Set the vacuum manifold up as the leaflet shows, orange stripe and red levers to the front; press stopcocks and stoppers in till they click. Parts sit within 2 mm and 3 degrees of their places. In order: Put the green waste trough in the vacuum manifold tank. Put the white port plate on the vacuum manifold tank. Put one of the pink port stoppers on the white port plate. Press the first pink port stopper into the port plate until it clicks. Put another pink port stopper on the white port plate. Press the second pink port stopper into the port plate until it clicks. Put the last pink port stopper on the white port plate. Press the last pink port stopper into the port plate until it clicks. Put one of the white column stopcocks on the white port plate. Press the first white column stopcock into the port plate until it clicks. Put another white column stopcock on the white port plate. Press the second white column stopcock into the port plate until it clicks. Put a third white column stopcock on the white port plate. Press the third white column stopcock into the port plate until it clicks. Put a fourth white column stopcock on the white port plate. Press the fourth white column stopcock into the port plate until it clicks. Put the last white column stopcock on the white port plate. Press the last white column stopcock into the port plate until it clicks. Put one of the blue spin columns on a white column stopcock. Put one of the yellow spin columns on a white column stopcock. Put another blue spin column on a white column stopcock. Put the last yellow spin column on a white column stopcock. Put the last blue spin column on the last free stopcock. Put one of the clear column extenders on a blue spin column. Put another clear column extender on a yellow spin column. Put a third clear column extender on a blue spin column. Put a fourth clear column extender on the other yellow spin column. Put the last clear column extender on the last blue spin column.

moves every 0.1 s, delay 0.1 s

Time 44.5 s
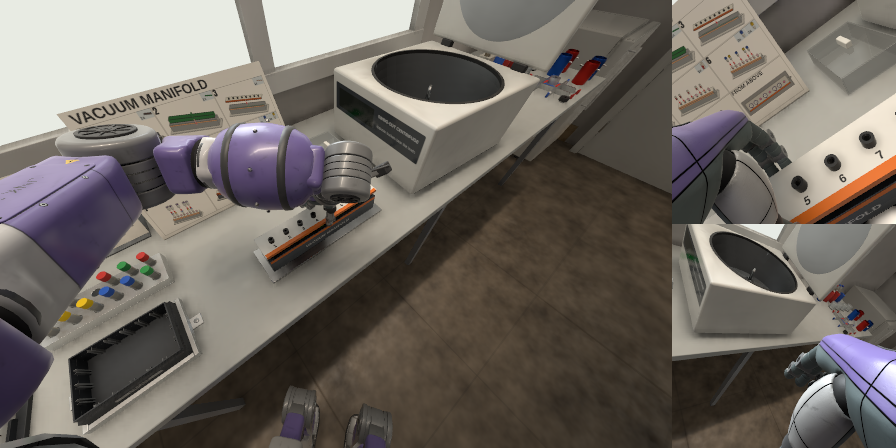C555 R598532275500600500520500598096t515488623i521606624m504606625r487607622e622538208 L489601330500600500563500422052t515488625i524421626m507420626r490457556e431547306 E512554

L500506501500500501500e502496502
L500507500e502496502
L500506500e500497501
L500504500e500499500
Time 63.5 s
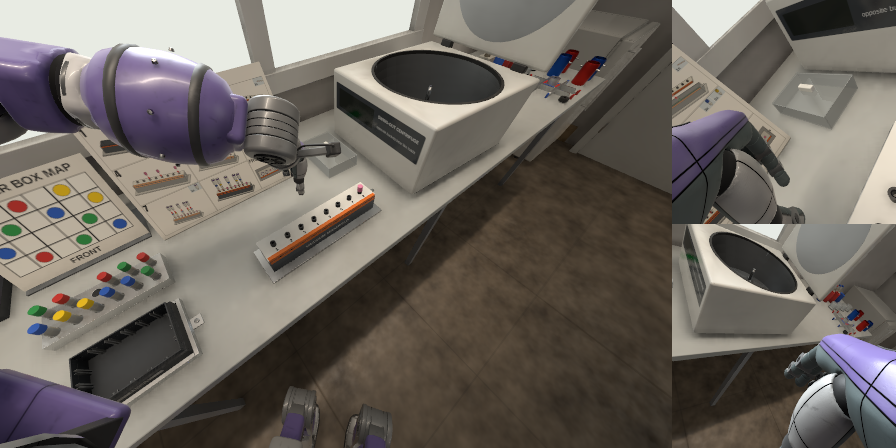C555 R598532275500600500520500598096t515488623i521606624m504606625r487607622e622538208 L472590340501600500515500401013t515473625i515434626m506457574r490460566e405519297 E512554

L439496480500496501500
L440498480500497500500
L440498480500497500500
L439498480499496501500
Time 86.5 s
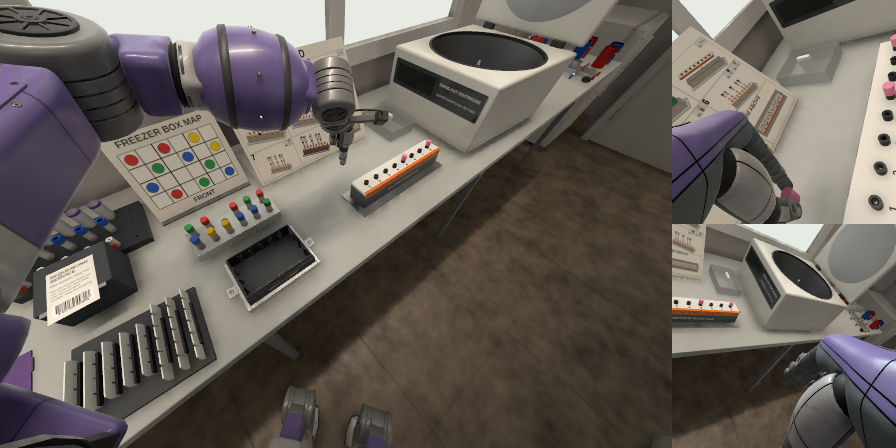C555 R598531275500600500520500598096t515488623i521606624m504606625r487607622e623537208 L510590365499600499490499400002t515466625i516441626m507457569r490459561e440524311 E512554

L555511508e555512502
L544509506500501499500e545511499
L531506505
L520503503
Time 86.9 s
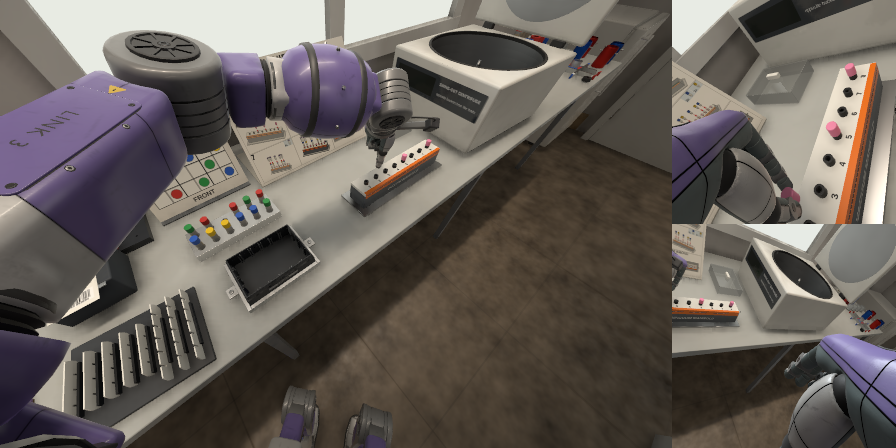C555 R598531275500600500520500598096t515488623i521606624m504606625r487607622e623537208 L530593368500600499489499401002t515466625i516441626m507457569r490459561e460529311 E512554

L510502502501500500500
hold
hold
hold
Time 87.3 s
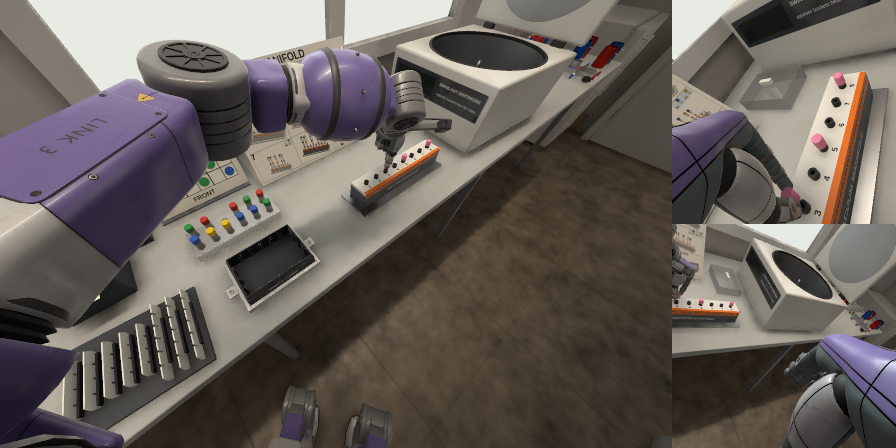C555 R598531275500600500520500598096t515488623i521606624m504606625r487607622e623537208 L532594368500600500489500401002t515466625i516441626m507457569r490459561e463530311 E512554

hold
L500503499502500498500
L500507498504500497500
L499510498
L499508499
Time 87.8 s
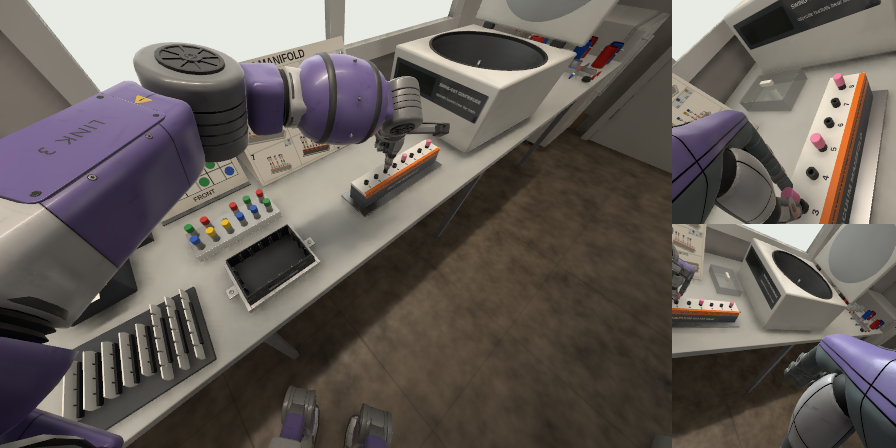C555 R598531275500600500520500598096t515488623i521606624m504606625r487607622e623537208 L533596368503600503489503401002t515466625i516441626m507457569r490459561e461531311 E512554

L500505500
hold
hold
hold
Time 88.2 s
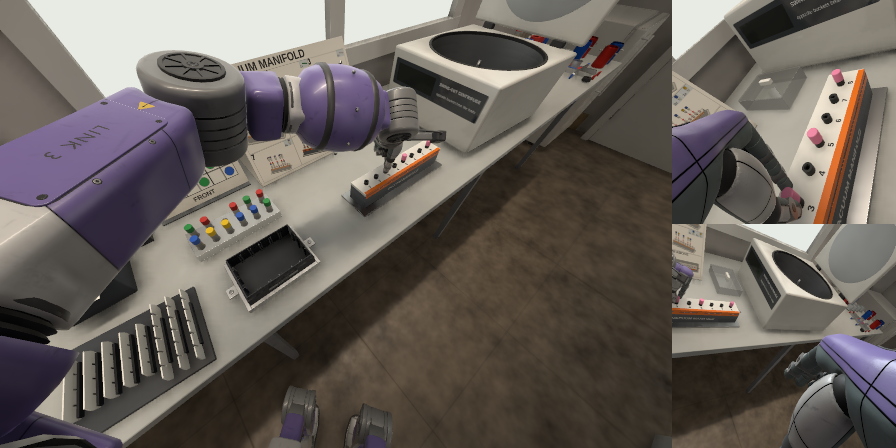C555 R598531275500600500520500598096t515488623i521606624m504606625r487607622e623537208 L532597368503600503489504401002t515466625i516441626m507457569r490459561e461532311 E512554

Lt500497499i501504499
Lt499500500i500501500
Lt500501500i500499500
Lt500501500i499498500
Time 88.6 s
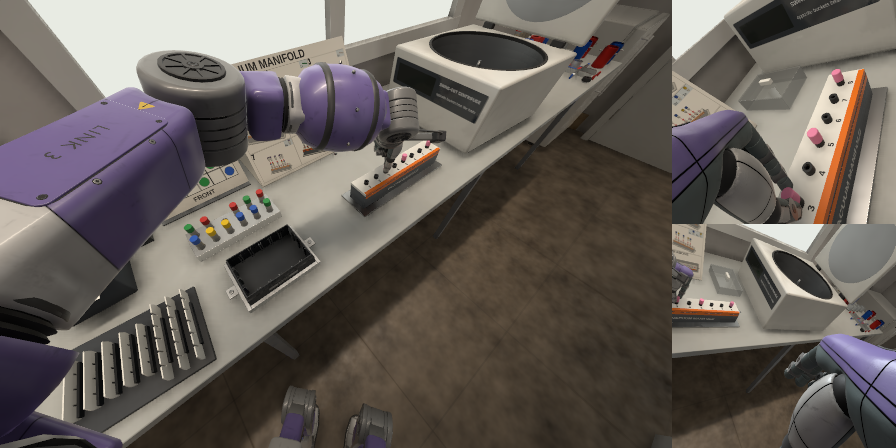C555 R598531275500600500520500598096t515488623i521606624m504606625r487607622e623537208 L532597368503600503489504401004t515467625i516440627m507457569r490459561e461532311 E512554

L500501500t500502500i499497500
Lt500503500
Lt500507499i499493499m500500502r500500502
Lt501505499r500501503
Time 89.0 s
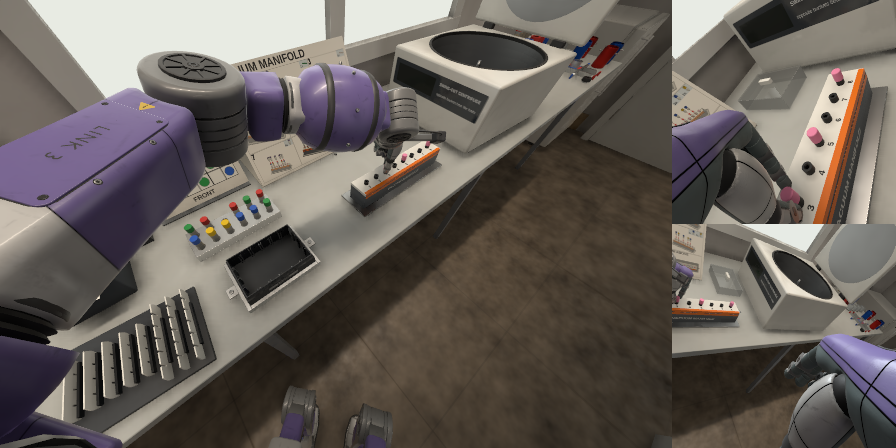C555 R598531275500600500520500598096t515488623i521606624m504606625r487607622e623537208 L532598368503600503489504401008t515470625i515437626m507457569r490459561e461532311 E512554

Lt500503499i500496499r500501504
Lm499500502
L500495501499500501500m499500502r500500502
L501487502497500502500m500500502
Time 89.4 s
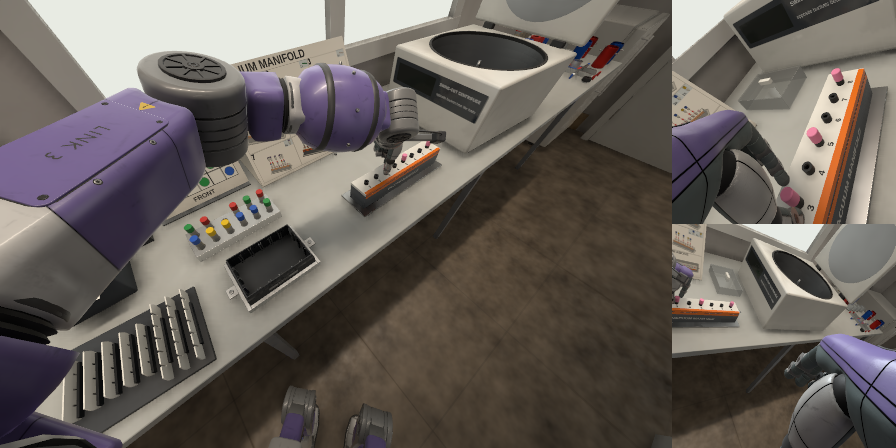C555 R598531275500600500520500598096t515488623i521606624m504606625r487607622e623537208 L532597368502600503489503401013t515473624i515433625m506457572r490460565e462532311 E512554

L502484506497500502500m500500502
L502491513m500500502
L502499514
L501506508
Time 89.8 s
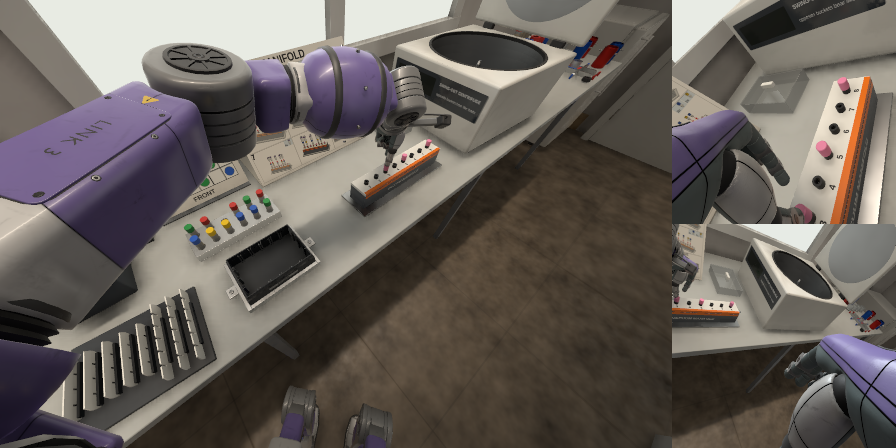C555 R598531275500600500520500598096t515488623i521606624m504606625r487607622e623537208 L533593372500600500489500401013t515473624i515433625m506457574r490460566e466531310 E512554

L500508502i500501500
L500508500
L500511500e502502499
L500514500t500499501
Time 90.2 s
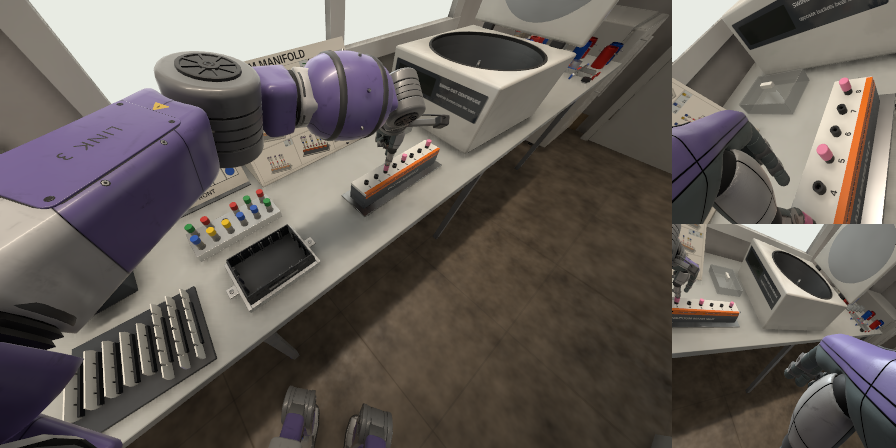C555 R598531275500600500520500598096t515488623i521606624m504606625r487607622e623537209 L534594373501600500489500401013t515473624i515434625m506457574r490460566e467531310 E512554

L499515500500500501500
hold
L498511500
L498504501t502499501
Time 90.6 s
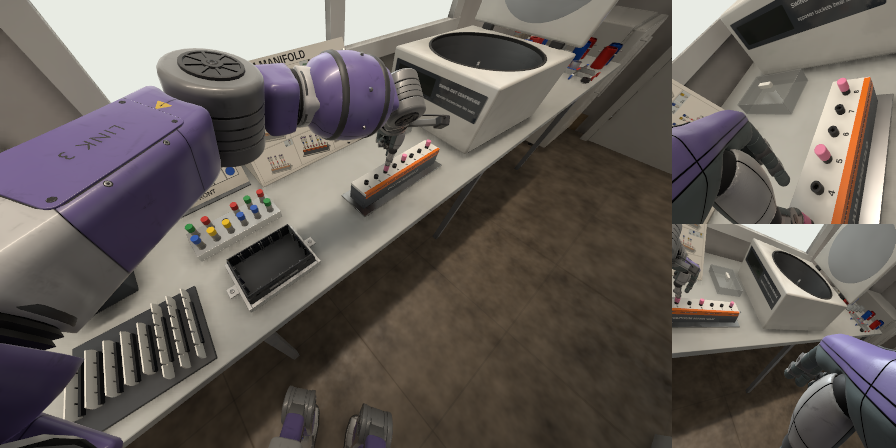C555 R598531275500600500520500598096t515488623i521606624m504606625r487607622e623537209 L534594373501600499489499401012t514472624i515434625m506457574r490460566e467531310 E512554

L498497501
L499491501t501500500
L500488500
hold
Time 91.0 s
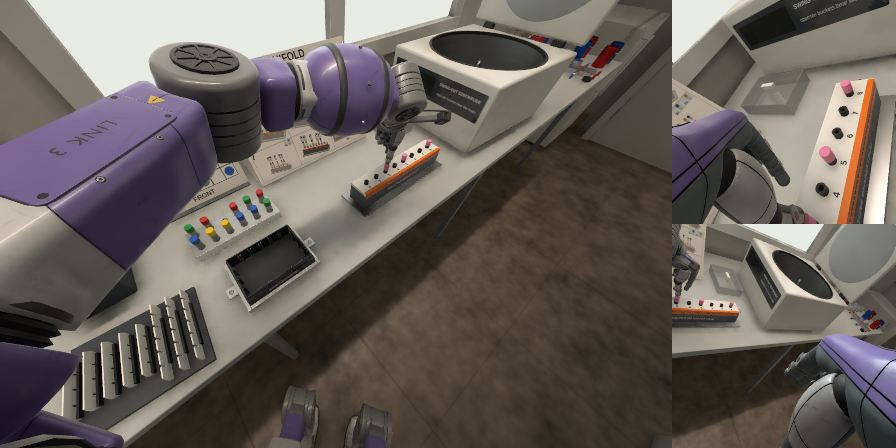C555 R598531275500600500520500598096t515488623i521606624m504606625r487607622e623537208 L533591373500600500489500401012t516472625i515434625m506457574r490460566e466529310 E512554

hold
hold
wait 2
L500504500
L500508500
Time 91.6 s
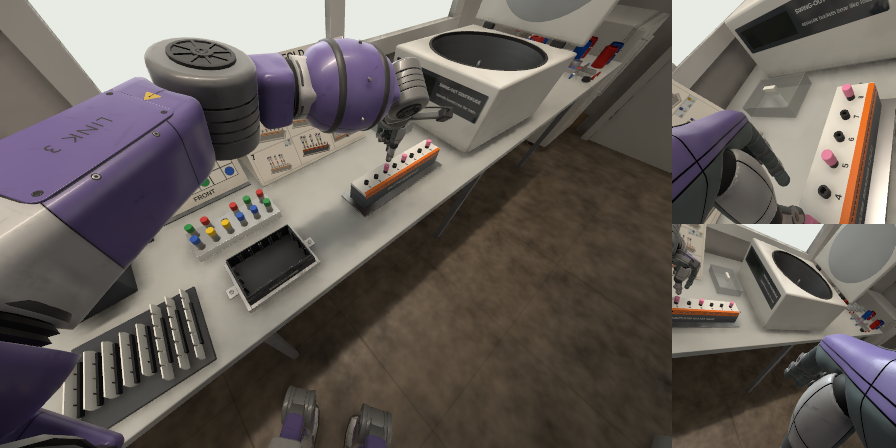C555 R598531275500600500520500598096t515488623i521606624m504606625r487607622e623537208 L533591373500600500489500401012t516472625i515434625m506457574r490460566e466529310 E512554

L500510500
L500509500
L500509500
L500510500t499500500
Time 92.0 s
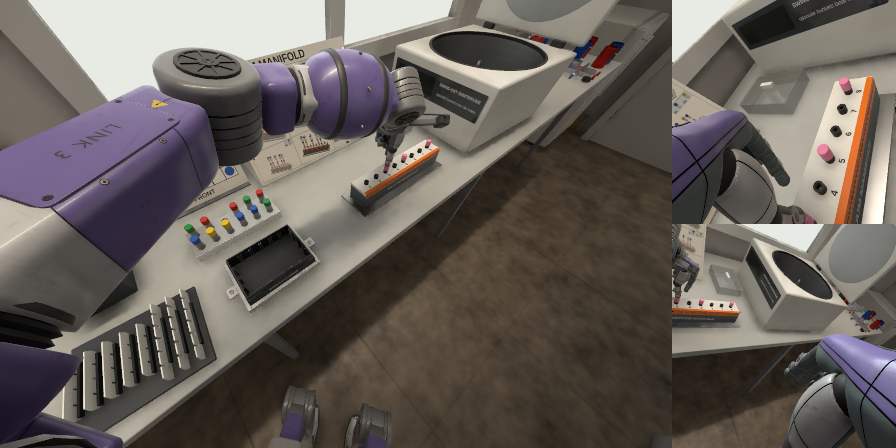C555 R598531275500600500520500598096t515488623i521606624m504606625r487607622e623537208 L533594373500600500489500401012t516472625i515434625m506457574r490460566e466531310 E512554

L500514500
L499516500
L498517500t500501500
L498515501
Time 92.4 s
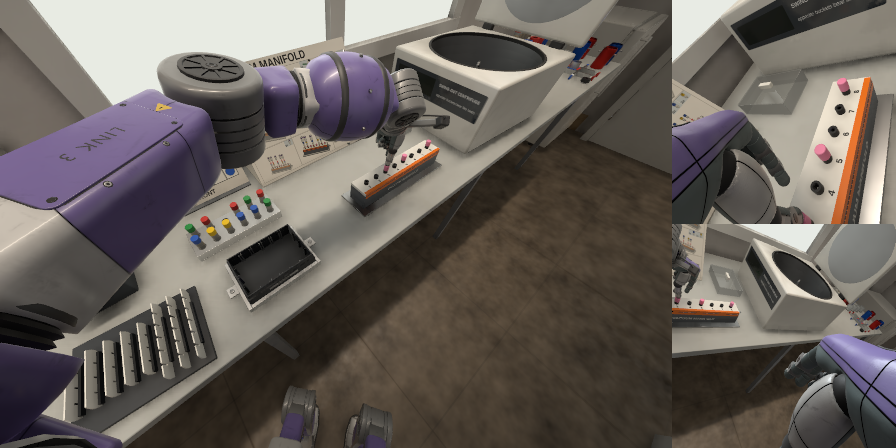C555 R598531275500600500520500598096t515488623i521606624m504606625r487607622e623537209 L534595373501600500489500401012t514472624i515434625m506457574r490460566e467532310 E512554

L498508501
L499500501
L499492501e498491501
L499486500t500502501
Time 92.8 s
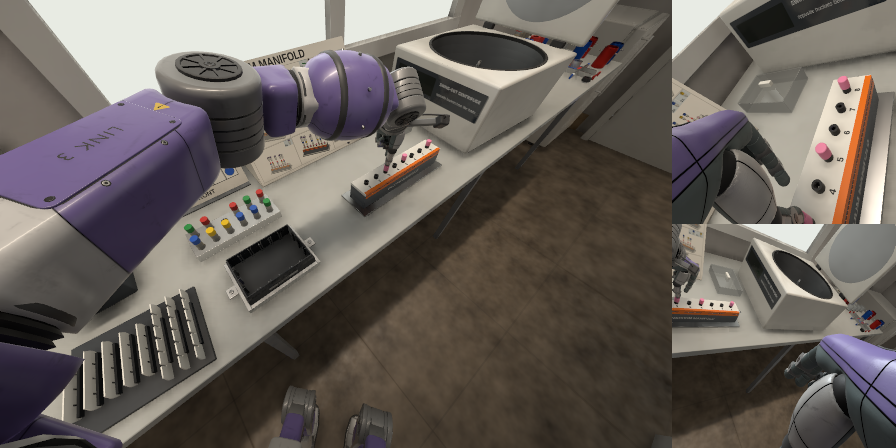C555 R598531275500600500520500598096t515488623i521606624m504606625r487607622e623537208 L533594373500600499489499401013t515473624i515434625m506457574r490460566e466531310 E512554

L500488499t501500501
L500496500t501500500
Lt500499500
hold
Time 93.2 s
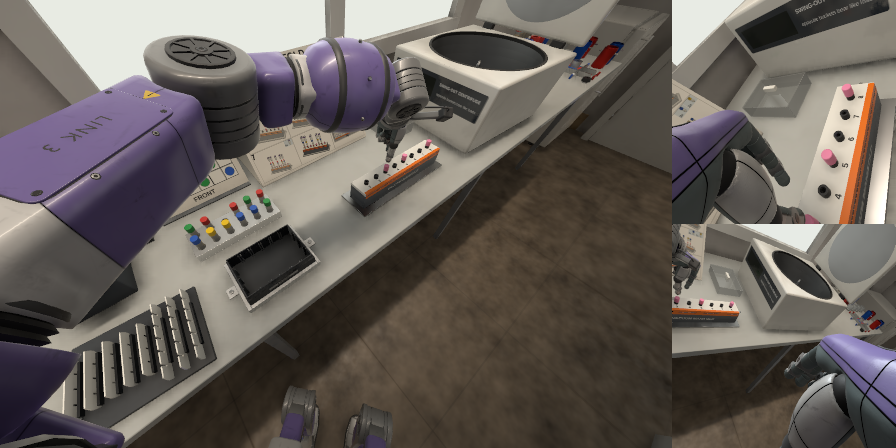C555 R598531275500600500520500598096t515488623i521606624m504606625r487607622e623537208 L533591373500600500489500401013t515473625i515434625m506457574r490460566e466529310 E512554

L499500499
L494500497
L486500494500501500500
L472501489
